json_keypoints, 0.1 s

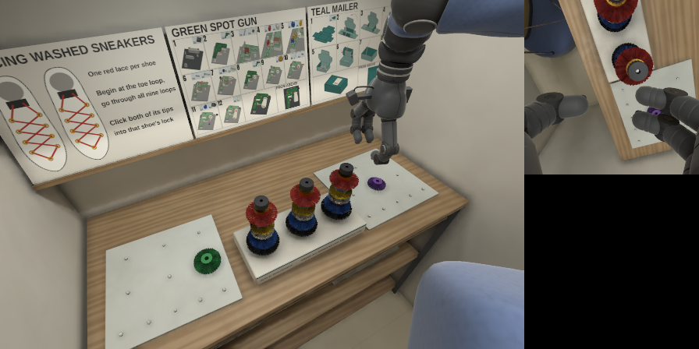R 600 -31 1152, -1 0 -100, 97 24 -1, 49, tips 0 -37 159, 15 34 160, -15 34 161. Base. Camera 65 141 1542, 72 13 -68, 15 -99 -2
{"arm": {"points": [600.5, -30.6, 1271.6, 566.4, -38.9, 1151.8, 632.9, -22.3, 1151.3], "thumb": [0.0, -36.6, 159.0], "index": [15.2, 34.5, 160.4], "middle": [-15.2, 34.5, 160.6]}, "base": [0.0, 0.0, 0.000]}

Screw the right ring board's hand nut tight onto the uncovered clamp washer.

{"done": true}
